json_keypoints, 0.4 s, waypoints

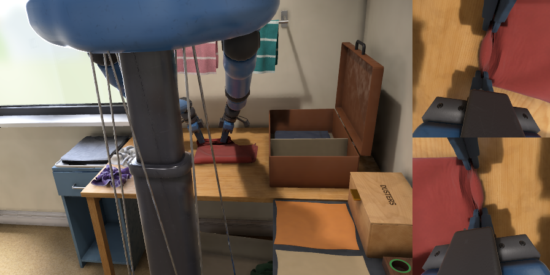R 680 -36 802, 16 32 -93, 97 14 21, 7. L 664 77 802, 23 -26 -94, -97 -13 -20, 5. Base. Camera -979 -345 1516, 90 22 -38, 20 -98 -8
{"right": {"points": [661.5, -74.4, 913.8, 667.0, -37.6, 798.9, 693.3, -33.9, 804.6]}, "left": {"points": [636.4, 108.4, 914.4, 652.3, 75.5, 799.4, 676.3, 78.7, 804.5]}, "base": [0.0, 0.0, 0.000]}

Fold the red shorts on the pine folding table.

{"right": {"points": [661.8, -74.4, 913.2, 661.1, -38.5, 797.0, 700.1, -32.9, 805.4]}, "left": {"points": [636.8, 108.5, 913.9, 645.4, 74.6, 797.4, 684.0, 79.9, 805.5]}, "base": [0.0, 0.1, 0.000]}
